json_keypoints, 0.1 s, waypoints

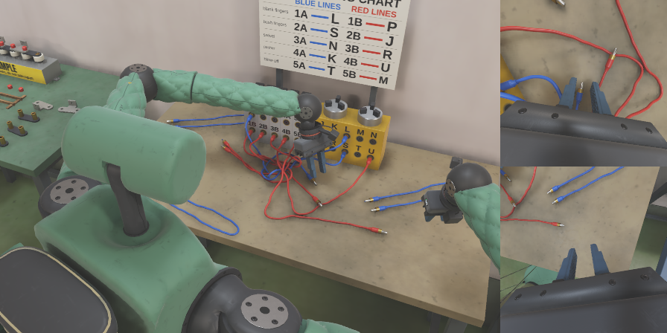R 678 -330 178, 32 28 -91, 64 -76 0, 27. L 768 62 62, -9 -30 -95, -95 30 0, 27. Base. Camera -256 -527 1076, 58 49 -65, 62 -78 -3
{"right": {"points": [639.3, -362.9, 287.0, 663.0, -311.8, 178.4, 693.4, -348.0, 178.3]}, "left": {"points": [779.7, 98.1, 175.7, 745.8, 68.6, 62.0, 790.9, 54.5, 62.0]}, "base": [0.0, 0.0, 0.000]}

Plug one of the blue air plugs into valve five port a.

{"right": {"points": [638.9, -362.2, 287.3, 662.6, -311.1, 178.7, 693.0, -347.3, 178.6]}, "left": {"points": [778.4, 99.6, 175.8, 744.6, 70.2, 62.0, 789.7, 56.1, 62.0]}}
